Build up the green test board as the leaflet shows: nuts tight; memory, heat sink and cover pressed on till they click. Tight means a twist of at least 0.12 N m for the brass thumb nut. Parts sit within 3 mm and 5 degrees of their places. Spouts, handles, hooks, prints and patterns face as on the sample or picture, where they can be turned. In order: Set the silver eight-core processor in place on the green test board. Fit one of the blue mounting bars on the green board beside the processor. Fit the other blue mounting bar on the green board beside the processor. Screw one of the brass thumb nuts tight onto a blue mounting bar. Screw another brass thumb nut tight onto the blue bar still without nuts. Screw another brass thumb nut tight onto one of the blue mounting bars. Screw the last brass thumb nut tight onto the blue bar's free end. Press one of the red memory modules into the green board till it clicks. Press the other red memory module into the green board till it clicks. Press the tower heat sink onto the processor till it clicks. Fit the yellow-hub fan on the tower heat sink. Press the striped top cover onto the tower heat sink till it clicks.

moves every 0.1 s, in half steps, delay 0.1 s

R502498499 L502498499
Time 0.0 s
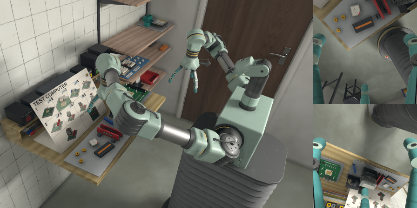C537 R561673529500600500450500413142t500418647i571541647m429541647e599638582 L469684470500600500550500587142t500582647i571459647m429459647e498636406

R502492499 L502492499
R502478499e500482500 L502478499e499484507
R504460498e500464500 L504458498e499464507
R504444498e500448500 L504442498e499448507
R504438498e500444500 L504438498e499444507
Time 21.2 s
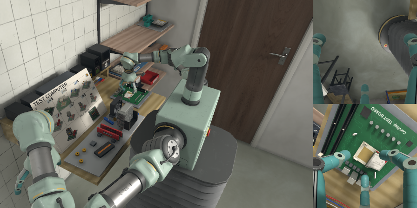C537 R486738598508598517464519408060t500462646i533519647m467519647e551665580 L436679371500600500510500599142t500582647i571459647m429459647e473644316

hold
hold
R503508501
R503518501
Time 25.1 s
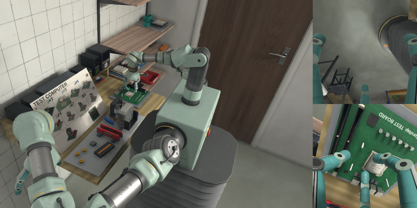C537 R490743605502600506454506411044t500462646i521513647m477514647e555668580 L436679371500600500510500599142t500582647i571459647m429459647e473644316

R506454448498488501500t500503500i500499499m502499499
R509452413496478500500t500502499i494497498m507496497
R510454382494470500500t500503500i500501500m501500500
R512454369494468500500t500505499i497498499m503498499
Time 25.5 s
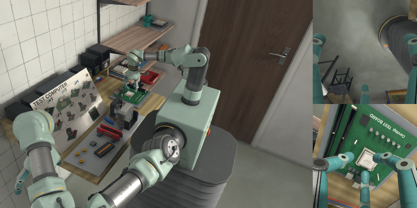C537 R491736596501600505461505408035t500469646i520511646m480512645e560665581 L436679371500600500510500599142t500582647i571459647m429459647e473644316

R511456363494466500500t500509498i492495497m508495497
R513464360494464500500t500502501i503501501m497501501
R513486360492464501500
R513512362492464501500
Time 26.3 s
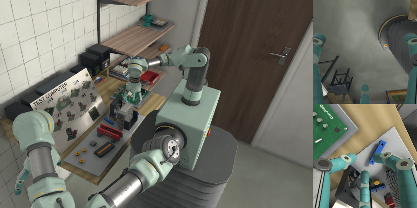C537 R494735555500600500496500400036t500474647i522513647m477513647e559667581 L436679371500600500510500599142t500582647i571459647m429459647e473644316

R506540470
R503520486498496501500
hold
hold
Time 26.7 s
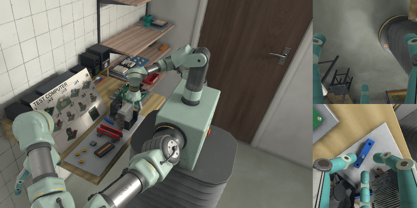C537 R494743547500600498502498400036t500474647i523513647m477513647e556671580 L436679371500600500510500599142t500582647i571459647m429459647e473644316

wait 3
R501498502
R501498504
hold
hold
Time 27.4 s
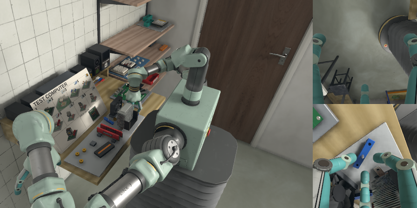C537 R494743547500600497503497400036t500474647i523513647m477513647e556671580 L436679371500600500510500599142t500582647i571459647m429459647e473644316

hold
R502512499e493502498
R504526499500502500500e490506497
R503534497
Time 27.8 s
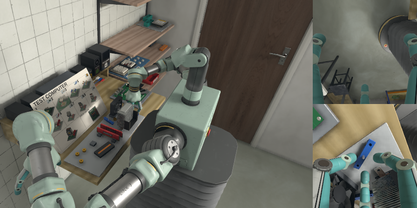C537 R494744547500600497503497400036t500474647i523513647m477513647e556671580 L436679371500600500510500599142t500582647i571459647m429459647e473644316

R504532499
R502522499
hold
hold
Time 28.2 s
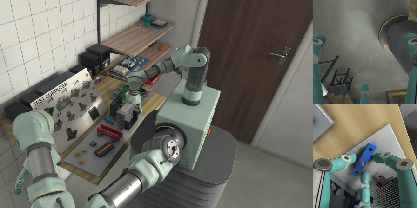C537 R494749547500600497502497400036t500474647i523513647m477513647e556673580 L436679371500600500510500599142t500582647i571459647m429459647e473644316

R502498499
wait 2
Rt500506500i495498500m504497500
hold
Rt500506500i495497500m504497500
Rt500506500i495497500m505498500
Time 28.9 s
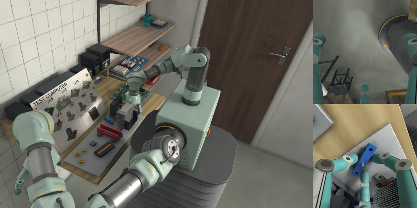C537 R494749547500600497502497400029t500478647i520512647m480511647e556673580 L436679371500600500510500599142t500582647i571459647m429459647e473644316

Rt500506500i496497500m505498500
Rt500501500i495497500m505497500
Rt500500499i500499499m505496499
Rm506496499
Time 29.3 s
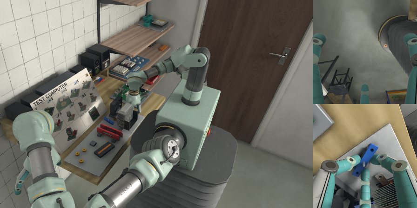C537 R494749547500600497502497400022t500482648i516510647m483510648e556673580 L436679371500600500510500599142t500582647i571459647m429459647e473644316

Ri501500499m506496499
hold
Rm506496499
Rt500504498i498499499m503497498
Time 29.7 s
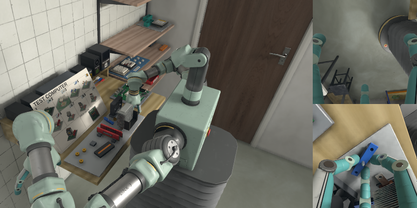C537 R494749547500600497502497400020t500480647i516509647m488508648e556673580 L436679371500600500510500599142t500582647i571459647m429459647e473644316

Rt500507497i494496497m507495495
Rt500510495i490494495m510492493
Rt500511495m511492493
Ri494496497m509491495
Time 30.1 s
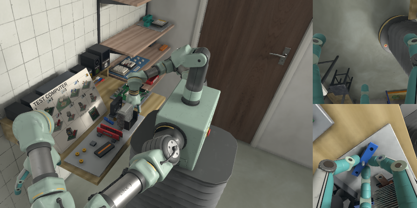C537 R494749547500600497502497400014t500481646i512508644m491508646e556673580 L436679371500600500510500599142t500582647i571459647m429459647e473644316

Rt500510496i496496498m507491495
hold
hold
R501478502i497495498m506490495
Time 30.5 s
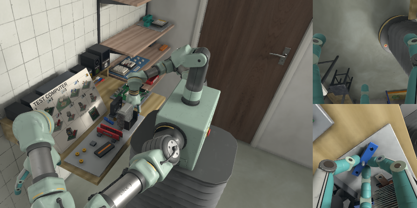C537 R494749547500600497502497400013t500481647i511508644m492508646e556673580 L436679371500600500510500599142t500582647i571459647m429459647e473644316

R500458506502502499500
R493426522502508499500
R488402537502512499500
R485384549502518499500m505489495
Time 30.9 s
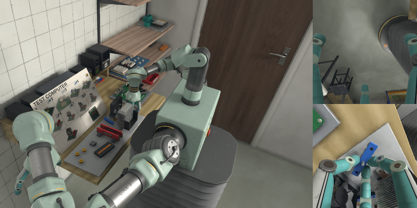C537 R493740550500600498499498400013t500481647i512507645m491507646e556669580 L436679371500600500510500599142t500582647i571459647m429459647e473644316

R481384557504520499500
R474416572504526499500
R469460591506532498500
R464506606506538498500
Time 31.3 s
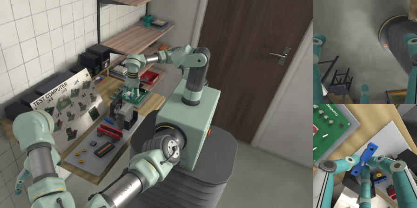C537 R490726559501600500487500401013t500481647i511507644m491507646e557663581 L436679371500600500510500599142t500582647i571459647m429459647e473644316

R462536613508540499500i494496497m509493495
R462554613508540499500
R466558605508538499500
R473554581506530500500
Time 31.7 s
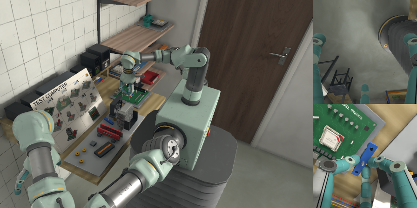C537 R483733580502600503463504407012t500481647i510507644m492507646e551665580 L436679371500600500510500599142t500582647i571459647m429459647e473644316

R484548553504520500500
R493532526
R498516511503504501500i496496497m507491494
hold
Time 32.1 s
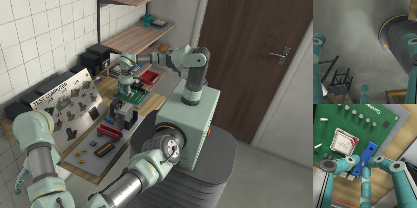C537 R480739587503600504455505411012t500481647i510507644m492507646e548668579 L436679371500600500510500599142t500582647i571459647m429459647e473644316

R502498499
hold
hold
Ri497496498m506490495
hold
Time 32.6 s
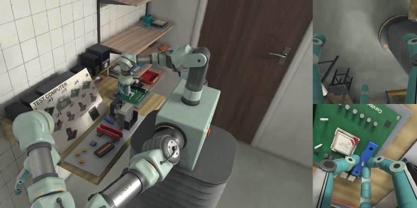C537 R480740587503600505455506411012t500481647i509507644m493507645e548669579 L436679371500600500510500599142t500582647i571459647m429459647e473644316

hold
R501496497
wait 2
R502500499503500501500
R500504500506500504500
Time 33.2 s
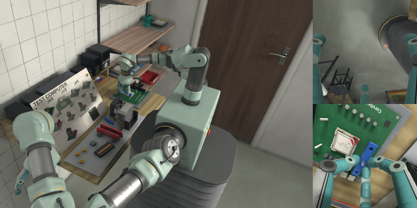C537 R480739586503600505455506411012t500481647i510507644m492507645e548668579 L436679371500600500510500599142t500582647i571459647m429459647e473644316

R499508498507500506500i498496498m505489495
R499510498
R499512498
R502512499
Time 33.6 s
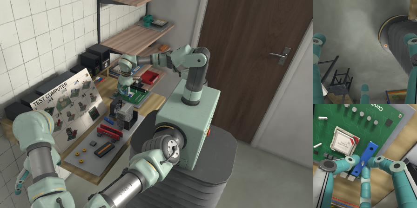C537 R480741586500600508455507411012t500481647i510507644m492507645e549669579 L436679371500600500510500599142t500582647i571459647m429459647e473644316

R502514499
R502514499
R502512499
R502512499
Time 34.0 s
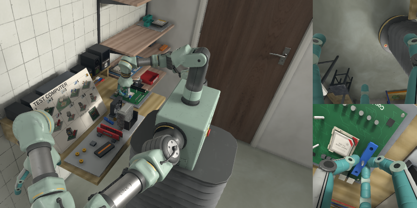C537 R480744586500600508455507411012t500481647i510507644m492507646e549671579 L436679371500600500510500599142t500582647i571459647m429459647e473644316

R502512499
R502514499
R502510499
R502506499t500511495i499496499m505489495
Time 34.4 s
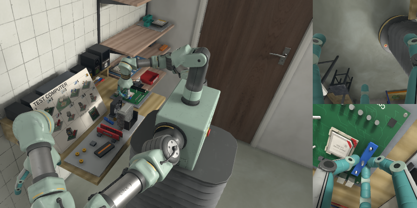C537 R480746586500600508455507411012t500481647i510507644m492507646e549672579 L436679371500600500510500599142t500582647i571459647m429459647e473644316

hold
hold
hold
Rt500506497i499498499m503495497
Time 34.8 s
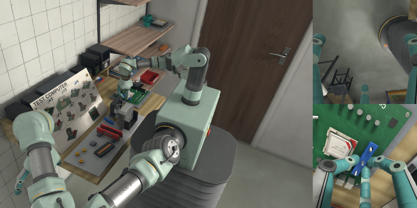C537 R480747586500600508455507411012t500481647i510507644m492506646e549672579 L436679371500600500510500599142t500582647i571459647m429459647e473644316

Rt500501500i500499500m500499500
Rt500499500i501501500m499501500
Rt500498500i503501500m498501500
Rt500497499i503502500m497501499
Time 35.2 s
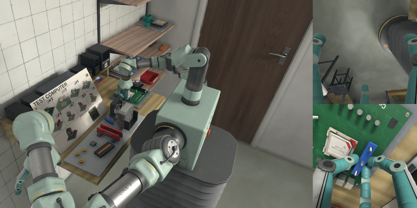C537 R480747586500600508455507411015t500479648i511507644m491508646e549672579 L436679371500600500510500599142t500582647i571459647m429459647e473644316

hold
hold
Rt500502500i502501501m494502501
R502492499i503501502
R502484499i504501502m495502501
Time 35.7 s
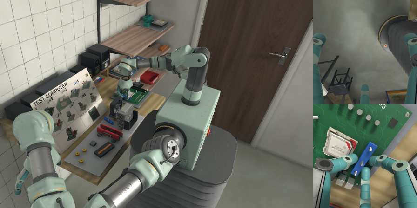C537 R480747586500600508455507411022t500477647i514509645m486509646e549672579 L436679371500600500510500599142t500582647i571459647m429459647e473644316

R502474499i503501501
R502470499
R502472499
Rm499500500
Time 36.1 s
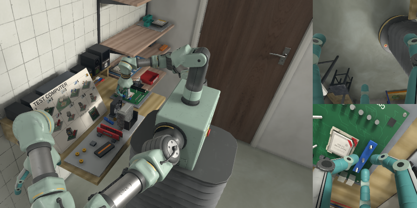C537 R480743586500600508455507411026t500478647i517510646m482511646e549670579 L436679371500600500510500599142t500582647i571459647m429459647e473644316

R502490499
hold
hold
R502474499t500497500i504502500m497502500
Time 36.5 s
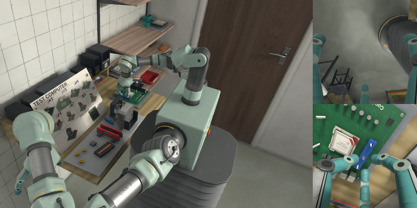C537 R480742586500600508455507411026t500478647i518510646m482511646e549670579 L436679371500600500510500599142t500582647i571459647m429459647e473644316

R501450497500496500500t500495500i506503500m495503500
R498426484500476500500t500495500
R493412466500452496500
R487406443500420494500e477440500
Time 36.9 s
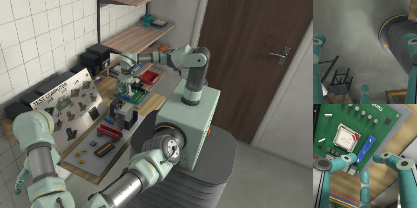C537 R479733584500600508465507407037t500473647i523513646m477513646e550665580 L436679371500600500510500599142t500582647i571459647m429459647e473644316

R481404428498398490500e469438497
R478416421498384490500e463442493
R478432416498378488500
R478454416498376488500
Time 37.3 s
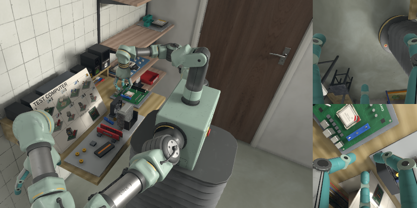C537 R475719572500600508525507403038t500473647i523513646m477514646e545656579 L436679371500600500510500599142t500582647i571459647m429459647e473643316

R478474416498374488500
R478486416498374490500
R478492414496374491500
R478494414496376491500
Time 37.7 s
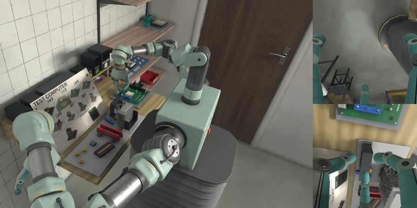C537 R472715559501600507582503443038t500473647i523513646m477514646e538651577 L436679371500600500510500599142t500582647i571459647m429459647e473643316

R478498414496376491500
R478498416496374491500
R478498416495374491500
R478504416494374490500
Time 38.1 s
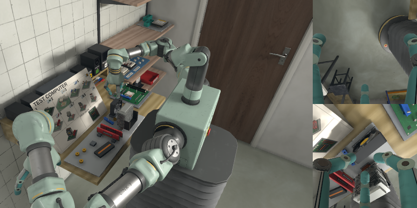C537 R468715545502600507599497510038t500473647i523513646m477514646e529648573 L436679371500600500510500599142t500582647i571459647m429459647e473643316

R479514418495378491500
R481548428495392493500
R486584441496412495500
R491612461496440495500
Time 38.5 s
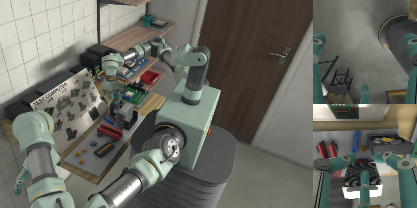C537 R464722532503600506574494567038t500473647i523513646m477514646e519649568 L436679371500600500510500599142t500582647i571459647m429459647e473643316

R498620477497464499500
R501604491
R503582497
R502548499500498500500
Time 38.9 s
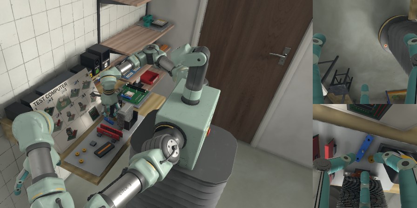C537 R463740529503600505563494578038t500473647i523513646m477514646e515659566 L436679371500600500510500599142t500582647i571459647m429459647e473643316

hold
R503506501
hold
hold
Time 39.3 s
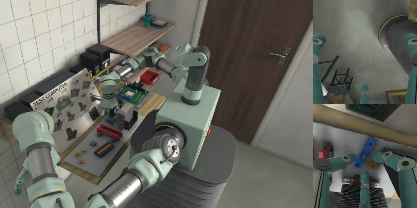C537 R463743529504600505562493578038t500473647i523513646m477514646e515661566 L436679371500600500510500599142t500582647i571459647m429459647e473643315

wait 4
R503498503
hold
hold
R503498501
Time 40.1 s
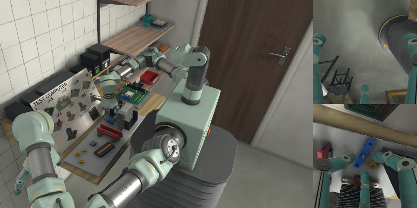C537 R463743530504600505562493578038t500473647i523513646m477514646e515661566 L436679371500600500510500599142t500582647i571459647m429459647e473643315

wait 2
R502512499
R502524499
R503534501
R503530501
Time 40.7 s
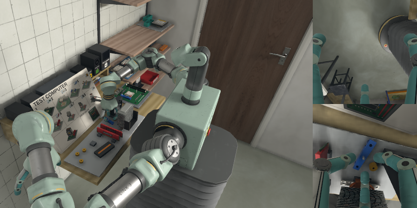C537 R463746529504600505562493578038t500473647i523513646m477514646e515663565 L436679371500600500510500599142t500582647i571459647m429459647e473643315

R504522500
hold
hold
hold
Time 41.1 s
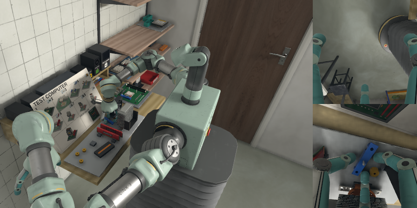C537 R463749529504600505562493578038t500473647i523513646m477514646e515665565 L436679371500600500510500599142t500582647i571459647m429459647e473643315

hold
Rt500505500i496498500m504498500
hold
Rt500505500m504498500
Rt500505500i496498500m504497500
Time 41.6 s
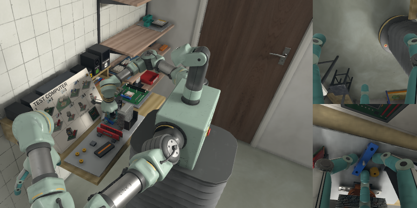C537 R463749529504600505562493578031t500477647i521512646m480512646e515665565 L436679371500600500510500599142t500582647i571459647m429459647e473643315

Rt500505500m504497500
Rt500505500i496498500m504497500
Rt500501500i496498500m504497500
Rm501500500
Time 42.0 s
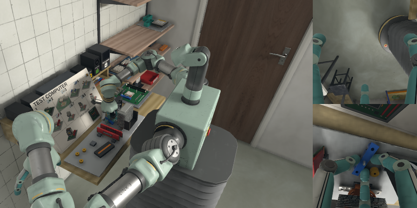C537 R463749529504600505562493578023t500481647i517510647m483510647e515665565 L436679371500600500510500599142t500582647i571459647m429459647e473643315

Ri496497500
Ri496497500
Rt500502499i499499499m502498499
Rt500506497i496497497m506496497
